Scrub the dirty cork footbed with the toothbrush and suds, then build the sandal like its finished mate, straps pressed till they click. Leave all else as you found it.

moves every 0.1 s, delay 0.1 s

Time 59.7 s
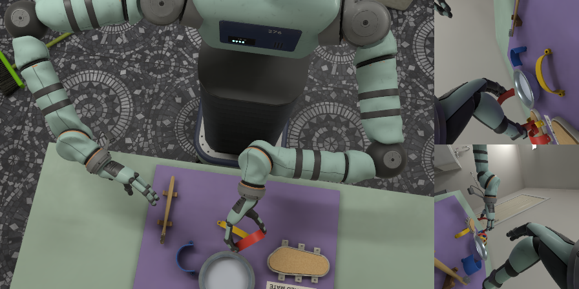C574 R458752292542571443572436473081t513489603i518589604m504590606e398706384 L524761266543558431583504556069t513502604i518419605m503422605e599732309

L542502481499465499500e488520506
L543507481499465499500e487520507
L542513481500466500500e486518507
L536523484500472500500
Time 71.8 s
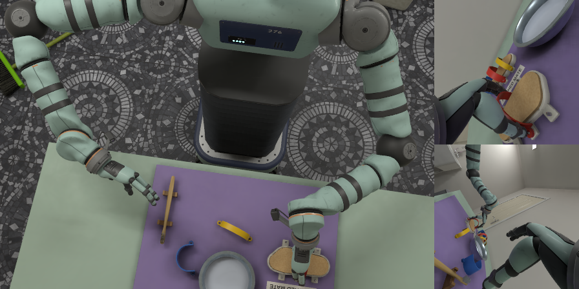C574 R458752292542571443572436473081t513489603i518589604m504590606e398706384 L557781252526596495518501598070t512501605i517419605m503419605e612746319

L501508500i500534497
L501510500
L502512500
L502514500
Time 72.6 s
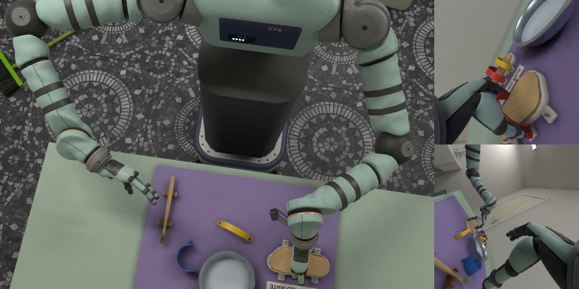C574 R458752293542571443572436473081t513489603i518589604m504590606e398707383 L556782252526596494517502599070t510501604i517419605m503419605e611746319

L502502500t500501500i500499500m500499500
L502499501t500501500
L502498501t500501500i500498500m500498500
L502497501t500501500i500498500m500497500
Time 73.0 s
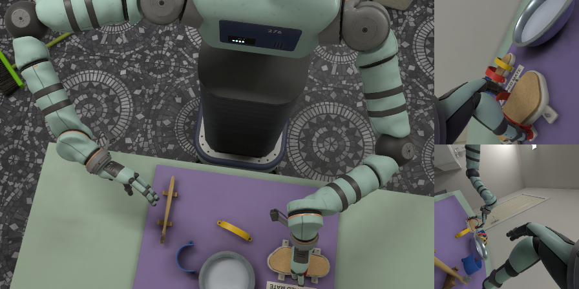C574 R458752292542571443572436473081t513489603i518589604m504590606e398706384 L556782252526596495517500598075t510505604i517417605m503417605e612746319

L502496502t501504499i500495499m500494500
L501496502t502506499i501495499m501494500
L499489502e499493496
L497479501t501502500
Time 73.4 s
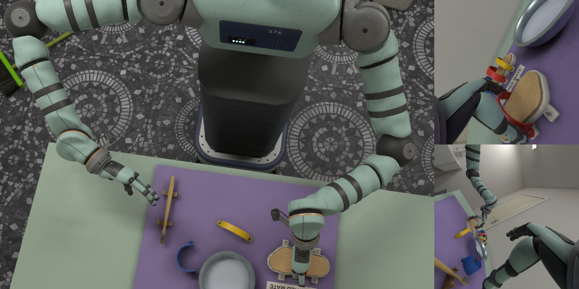C574 R458752292542571443572436473081t513489603i518589604m504590606e398706384 L557781252526596495518500598081t511510603i517412604m503411605e612745318

L495466502t501500500
L492458503500502500500
L486462509499512500500
L480472515498523499500
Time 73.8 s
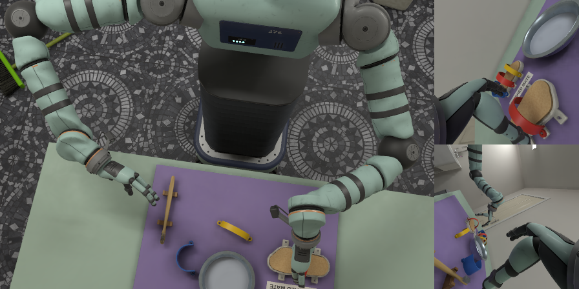C574 R458752292542571443572436473081t513489603i518589604m504590606e398706384 L553766253526596494521501598081t513510603i518411604m504410605e611739315

L478485518497531499500
L477497520496536499500
L477502521496537499500
L477503520497537499500
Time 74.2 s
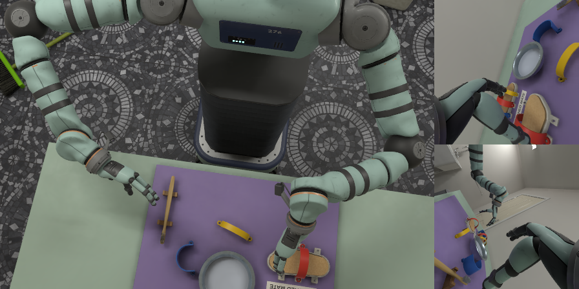C574 R458752292542571443572436473081t513489603i518589604m504590606e398706384 L543761260521595477564504577081t513510603i518411604m504410605e616739317

L477503520497538499500
L477503520496538499500
L477503520496538499500
L477502520497537499500
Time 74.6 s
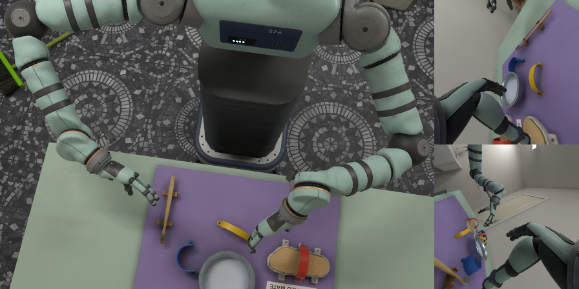C574 R458752292542571443572436473081t513489603i518589604m504590606e398706384 L533762268508593465593505536081t513510603i518411604m504410605e617740318

L477502519497537499500
L477505518497537499500
L478514513497532500500e480511497
L481523506498525500500e478516500
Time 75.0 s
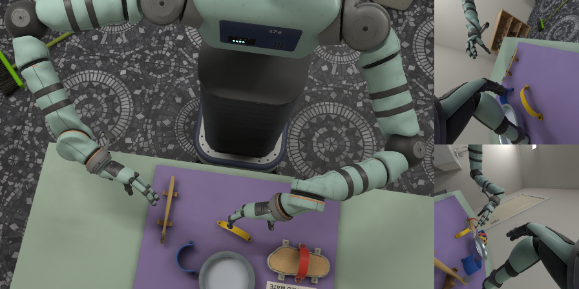C574 R458752292542571443572436473081t513489603i518589604m504590606e398706384 L521765276487591461597503475081t513510603i518411604m504410605e612741316

L488524500499515500500
L495519497
L499511499499501500500
hold
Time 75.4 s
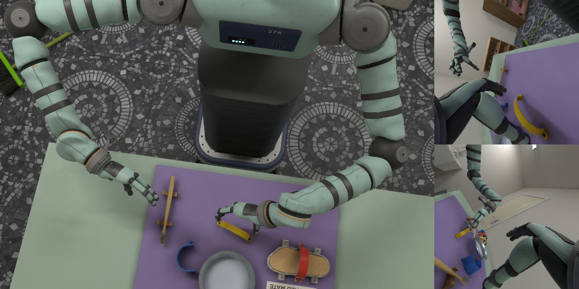C574 R458752292542571443572436473081t513489603i518589604m504590606e398706384 L516775276480591463590503458081t513510603i518411604m504410605e607746317

hold
hold
hold
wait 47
L501504499
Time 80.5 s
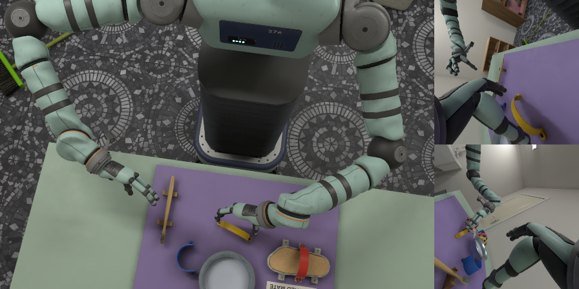C574 R458752292542571443572436473081t513489603i518589604m504590606e398706384 L516775276480590462590502457081t513510603i518411604m504410605e607746317

L500509498501500500500
L499512497
L499512497
L499511497
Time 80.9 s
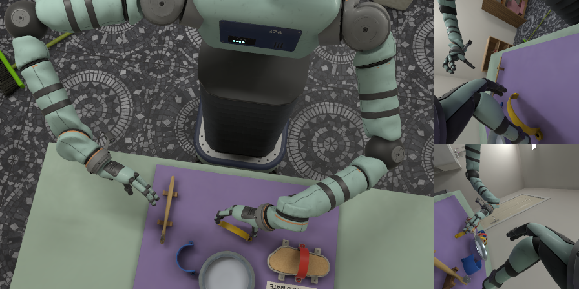C574 R458752292542571443572436473081t513489603i518589604m504590606e398706384 L515780275480591463590502457081t513510603i518411604m504410605e605748318

L500509498
L500505500
hold
hold
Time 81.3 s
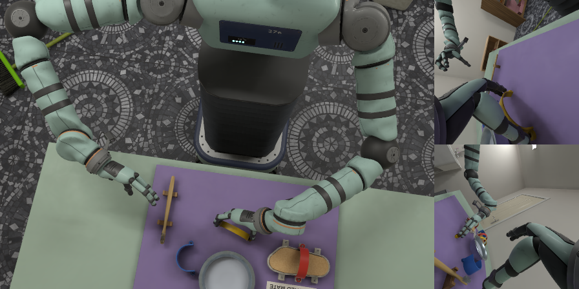C574 R458752292542571443572436473081t513489603i518589604m504590606e398706384 L515783274480591463590502457081t513510603i518411604m504410605e604749318

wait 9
Lt500493501i500505501m500503500
Lt500489501i500509501m500505500
Lt500490501i500508501m500505500
Lt500497501i500502501m500505500
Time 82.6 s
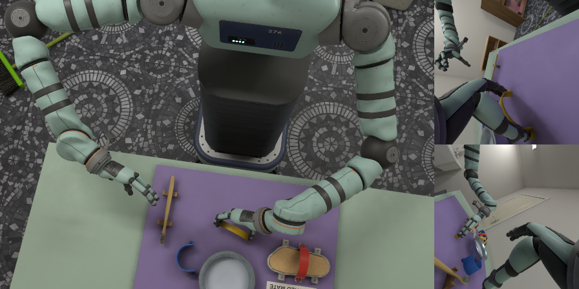C574 R458752292542571443572436473081t513489603i518589604m504590606e398706384 L515783274480591463590502457077t513504604i518414604m504414605e604749318

Lm500501500
Lt500490501i500508501m500502500
Lt501482501i500512501m500503500
Lt501477501i499515502m500505501
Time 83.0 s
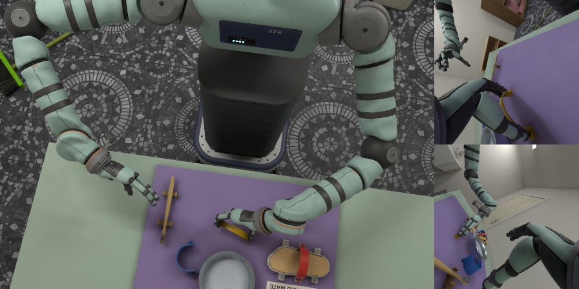C574 R458752292542571443572436473081t513489603i518589604m504590606e398706384 L515783274480591463590502457076t512504604i518415604m504416605e604749318

Lm500505501
hold
Lt502480501m500506500
hold
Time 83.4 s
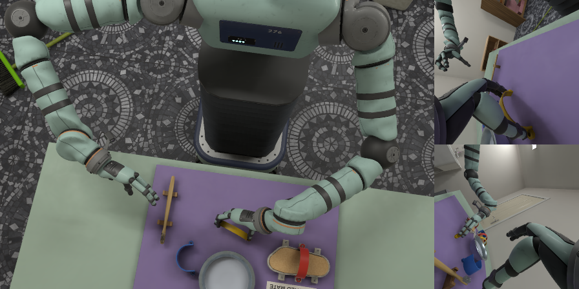C574 R458752292542571443572436473081t513489603i518589604m504590606e398706384 L515783274480591463590502457075t512503604i518415605m503416605e604749318

hold
L501490500
L502482500500498500500
L506478498500490500500
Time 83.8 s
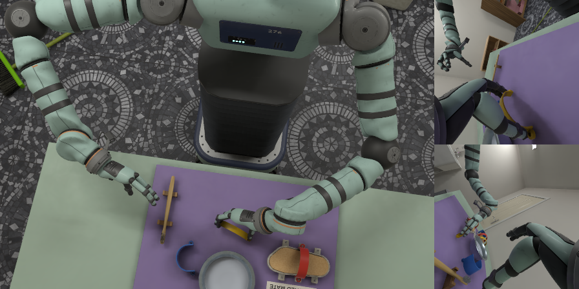C574 R458752292542571443572436473081t513489603i518589604m504590606e398706384 L515780274481591463591502459074t512503604i518415605m503416605e604748317

L512478494500480500500
L515481492500473500500
L517485491500469500500
L518487490500468500500e507501502
